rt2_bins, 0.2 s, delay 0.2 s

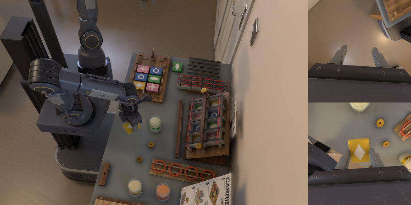R 330 -224 132, 0 -3 -100, 64 -77 3, 48. L 321 473 223, 0 0 -100, -64 -77 0, 65. Base. Camera 482 -830 1245, -5 55 -83, 99 11 1

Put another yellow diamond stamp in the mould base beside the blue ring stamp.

0 134 167 129 127 128 113 166 128 128 128 128 128 128 104 128 128 128
